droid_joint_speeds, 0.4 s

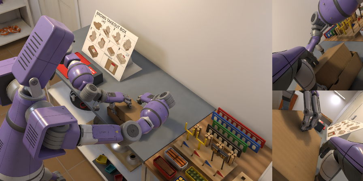R joints 84 22 -53 46 103 -79 -82, 588 -93 45, 0 21 -98, -2 98 21, 63, tips 15 8 124, 20 86 125, 4 86 125, -13 86 121. L joints 104 23 -104 122 20 -76 94, 463 -62 98, 28 -11 -96, -90 33 -30, 64, tips 15 -8 124, 21 -88 125, 4 -86 125, -13 -86 122. Torso joints 470. Base. Camera -172 -927 1272, 46 55 -69, 77 -63 1

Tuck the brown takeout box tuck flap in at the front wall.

[0.00, 0.00, 0.00, 0.00, 0.00, 0.00, 0.00, 0.35, 0.000, 0.000, 0.000, 0.000, 0.000, 0.000, 0.000, 0.000, 0.000, 0.000, 0.000, 0.000, 0.17, -0.10, 0.10, -0.29, 0.93, 0.14, -0.37, 0.40, 0.001, -0.001, 0.003, -0.001, 0.003, 0.002, 0.000, 0.000, 0.000, 0.000, 0.000, 0.000, 0.001, 0.000, 0.000, 0.000]
